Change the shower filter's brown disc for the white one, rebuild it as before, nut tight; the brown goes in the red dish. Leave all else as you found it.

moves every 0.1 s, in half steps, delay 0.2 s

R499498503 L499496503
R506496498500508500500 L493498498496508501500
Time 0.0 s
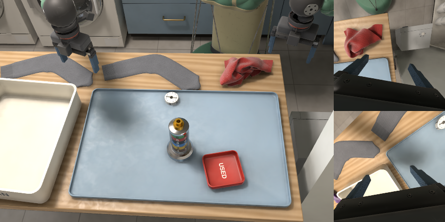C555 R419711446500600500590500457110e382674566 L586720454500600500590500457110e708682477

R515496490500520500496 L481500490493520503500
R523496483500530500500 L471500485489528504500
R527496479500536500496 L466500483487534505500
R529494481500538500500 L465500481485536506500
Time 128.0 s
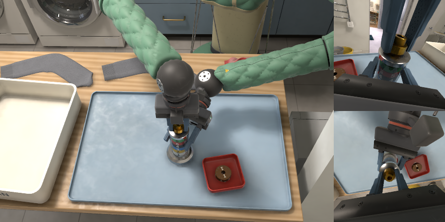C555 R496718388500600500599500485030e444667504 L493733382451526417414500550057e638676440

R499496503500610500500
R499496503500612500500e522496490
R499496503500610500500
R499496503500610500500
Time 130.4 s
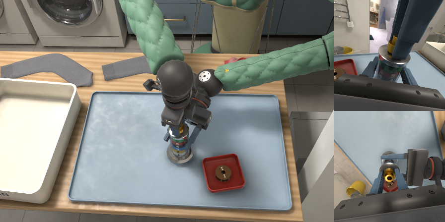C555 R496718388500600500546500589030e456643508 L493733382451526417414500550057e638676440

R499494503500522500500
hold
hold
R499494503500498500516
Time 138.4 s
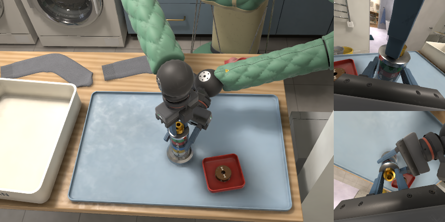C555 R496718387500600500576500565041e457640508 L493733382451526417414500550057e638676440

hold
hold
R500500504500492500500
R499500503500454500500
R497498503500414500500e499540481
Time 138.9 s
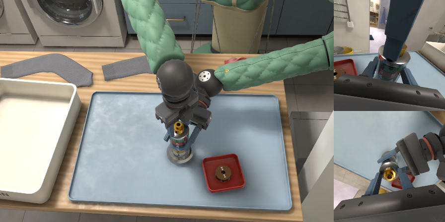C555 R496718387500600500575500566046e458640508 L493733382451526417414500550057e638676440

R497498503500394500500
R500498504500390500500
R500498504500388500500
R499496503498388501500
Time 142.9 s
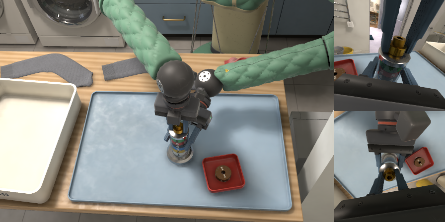C555 R496719387500600500593500464030e444667504 L493733382451526417414500550057e638676440

R499496503500610500500
R499496503500610500500
R499496503500608500500
R499496503500610500500
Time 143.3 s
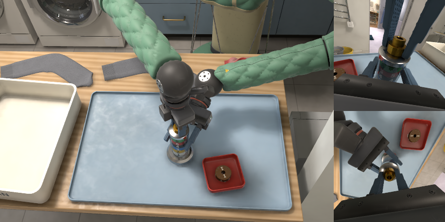C555 R496719388500600500535500406030e445664505 L493733382451526417414500550057e638676440

R499496503500610500500
R499496503500610500500e526494488
R499496503500612500500
R499494503500612500500
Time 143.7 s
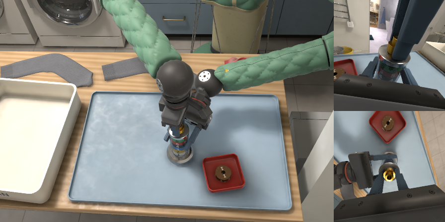C555 R496719388500600500456500410030e445662505 L493733382451526417414500550057e638676440

R499494503500612500500
R499494503500610500500
R499494503500612500500
R499494503502612499500e530494489
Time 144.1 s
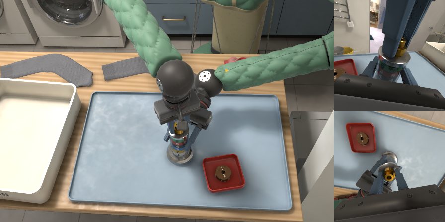C555 R496719388500600500404500473030e447657506 L493733382451526417414500550057e638676440

R499494503500610500500
R499494503500610500500
R498494501500610500500
R499494503500612500500
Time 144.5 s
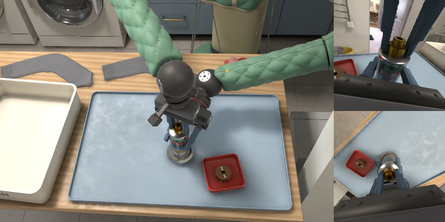C555 R496719388500600500416500554030e449652507 L493733382451526417414500550057e638676440

R499494503500610500500
R497494503500610500500e532492488
R497494503501610502500
R499494503501612502500
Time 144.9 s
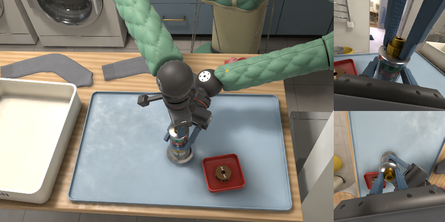C555 R496719388501600500484500599030e451648507 L493733382451526417414500550057e638676440

R499494503500612500500
R497494503500602500500
R497494503500562500500
R499494503500524500500
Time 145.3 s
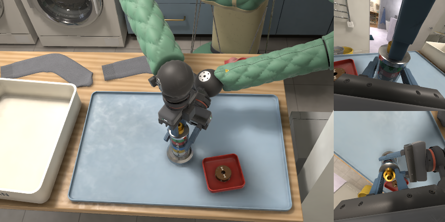C555 R496719388500600499562500578030e456642508 L493733382451526417414500550057e638676440

hold
hold
R499494503500498500516
hold
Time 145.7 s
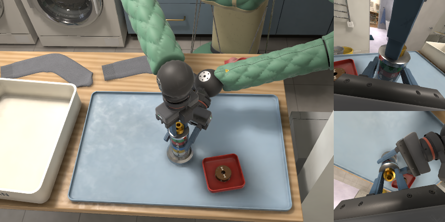C555 R496719387500600499576500565030e457641508 L493733382451526417414500550057e638676440

hold
R500496504
R500498504500492500500
R499498503500454500500
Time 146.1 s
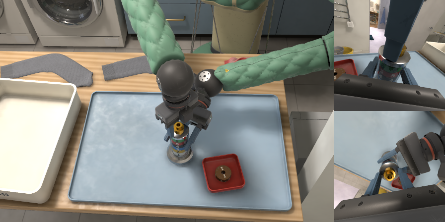C555 R496718387500600499576500565046e457641508 L493733382451526417414500550057e638676440

R499498503500412500500
R499496503500394500500
R498498505500392500500
R500498504500392500500e500542483
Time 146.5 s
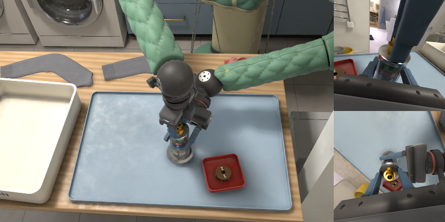C555 R496718387500600500540500592046e455643508 L493733382451526417414500550057e638676440

R499496503500388500500
R501496502500388500500
R499498503500390500500
R498498505498388501500
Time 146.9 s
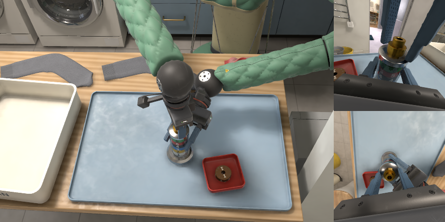C555 R496718387500600500460500591046e452648507 L493733382451526417414500550057e638676440

R498496505497390499500
R499496503500392500500e507536485
R501498502500388500500
R501498504500388500500
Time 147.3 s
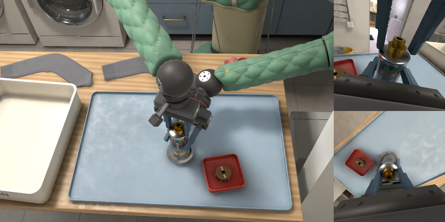C555 R495718388500600500405500531046e448653507 L493733382451526417414500550057e638676440

R499498503500388500500
R499496503500390500500
R499496503500388500500e510530488
R500496504500388500500
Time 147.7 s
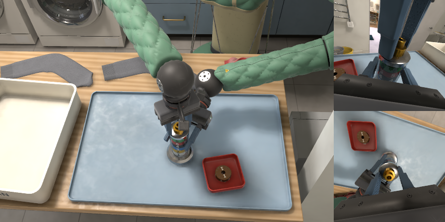C555 R496719387500600500413500450046e447658506 L493733382451526417414500550057e638676440

R500498504500390500500
R499498503499388498500
R499498503499388498500
R499496503500390500500
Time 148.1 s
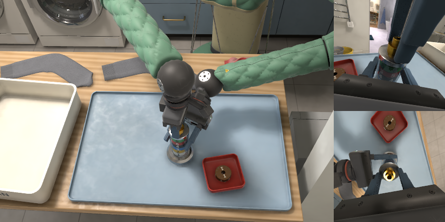C555 R496718388500600500479500402046e446661505 L493733382451526417414500550057e638676440

R499496503500392500500e518524485
R500498504500390500500
R500496504498390501500
R499498503500388500500
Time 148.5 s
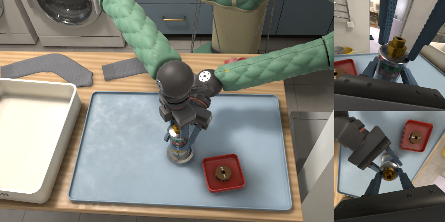C555 R496718387500600500559500419046e445665505 L493733382451526417414500550057e638676440

R499496503500396500500
R500498504500434500500
hold
hold
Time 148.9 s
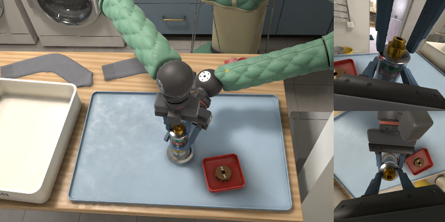C555 R496718387500600500599500484046e444668504 L493733382451526417414500550057e638676440

R501496502500500500460
R501496502500500500460
R499496503500500500460
R497498503500500500470
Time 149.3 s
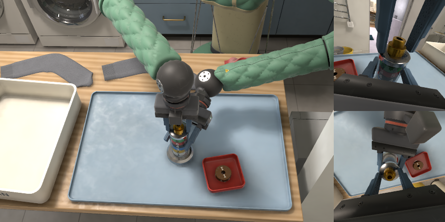C555 R496718387500600500599500488038e444668504 L493733382451526417414500550057e638676440

R497498503500508500500
R499498503500548500500
R499498503500588500500e519500493
R499496503500606500500
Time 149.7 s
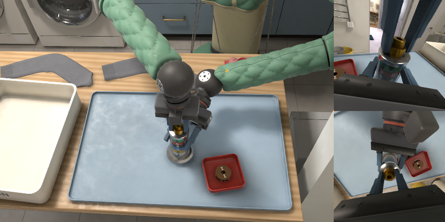C555 R496718387500600500598500481030e444668504 L493733382451526417414500550057e638676440

R499496503500610500500
R499496503500610500500
R499496503500612500500
R499496503500610500500
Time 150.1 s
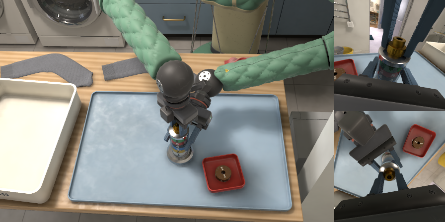C555 R496718388500600500555500416030e445665505 L493733382451526417414500550057e638676440

R499496503500610500500e522492492
R499496503501612502500
R499496503501612502500
R499496503500608500500
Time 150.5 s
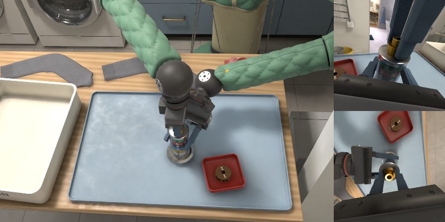C555 R496718388501600500474500403030e445662505 L493733382451526417414500550057e638676440

R499496503500612500500
R499496503500612500500
R499496503500610500500
R499496503500610500500
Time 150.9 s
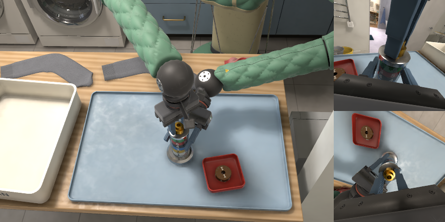C555 R496718388500600500411500455030e447658506 L493733382451526417414500550057e638676440

R499496503500614500500e526494490
R499496503500614500500
R499496503500614500500
R499496503500614500500
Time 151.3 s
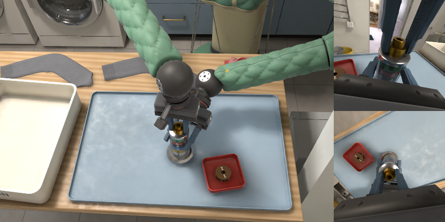C555 R496719387500600500406500534031e448654506 L493733382451526417414500551057e638676440

R499496503500610500500
R500496504500614500500e530494489
R500496504500612500500
R501494504500614500500
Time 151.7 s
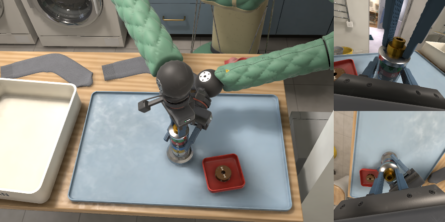C555 R495719387500600500463500593031e451650507 L493733382451526417414500551057e639676440

R501494504500614500500
R501496502500610500500
R499496503500606500500
R497496503500566500500
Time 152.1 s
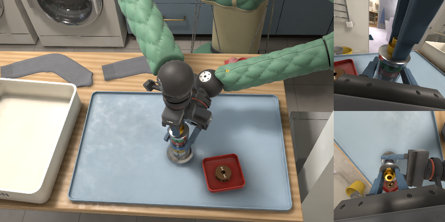C555 R496719388500600500545500590031e454644508 L493733382450526417414500551057e639676440

hold
hold
hold
R499496503500504500535 L501502502500498500540
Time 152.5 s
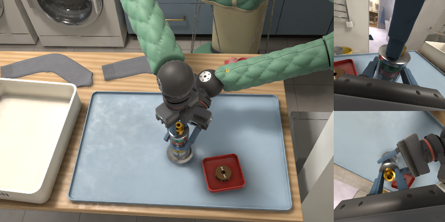C555 R496719388500600500575500566030e457642508 L493733382450526417414500551057e639676440

L501502502500498500540
L501500502500498500540
L500496504500498500519
hold
hold
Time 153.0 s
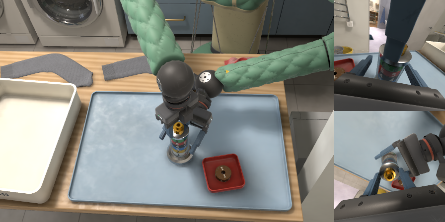C555 R496719387500600500576500565062e457642508 L493734382451526417414500551097e638676440

R499480503 L506492517
R499450503 L521488539
R493422509499496498500e515490499 L534480564e528494507
R478408521500490500500 L545470579e540490511
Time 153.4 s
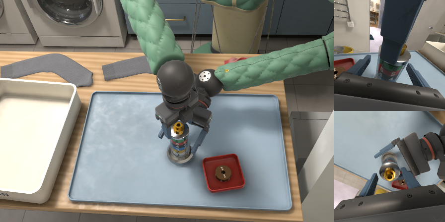C555 R496717387500600500576500565065e457641508 L493733384451526417414500550099e639676440

R454418536500484500500 L543456582e539484513
R433438549500476500500 L541444575e538476516
R425452551500474500500 L533438565
R436464547500476500500 L528444553
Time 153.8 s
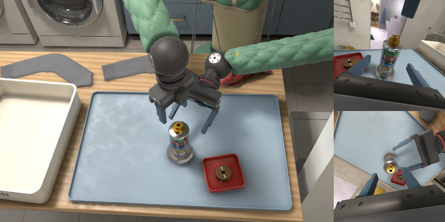C555 R491700391500600500571500570065e454633514 L502727399451526417414500550099e648672443

R459474532500484500500 L522460537
R480488516500492500500 L513480517
hold
L498498501
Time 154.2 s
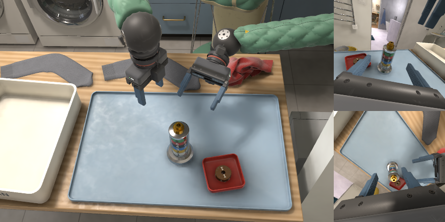C555 R478692400500600500559500581065e442628523 L509716410451526417414500550099e656666447

hold
hold
L498496505
R498494507 L498496505
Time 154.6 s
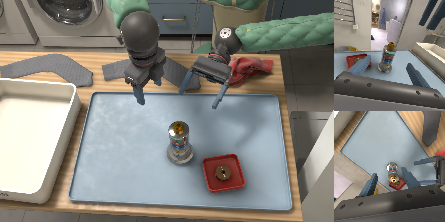C555 R477692400500600500558500582065e442628523 L509716410451526417414500550099e657666447

hold
hold
hold
hold
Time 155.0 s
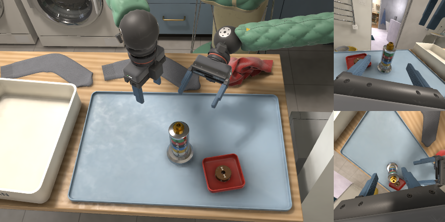C555 R477692401500600500558500582065e441627524 L509716411451526417414500550099e656666447

hold
hold
hold
hold
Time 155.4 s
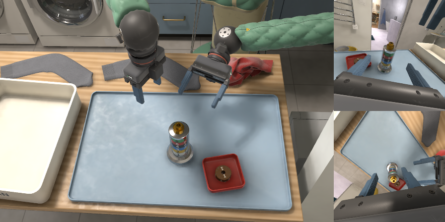C555 R477692401500600500558500582065e441627524 L509716411451526417414500550099e656666447

hold
hold
hold
hold
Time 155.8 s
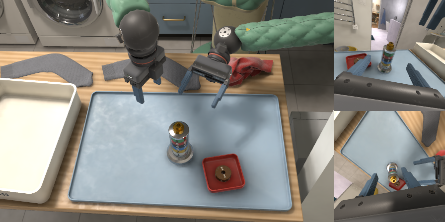C555 R477692401500600500558500582065e441627524 L509716411451526417414500550099e656666447

done
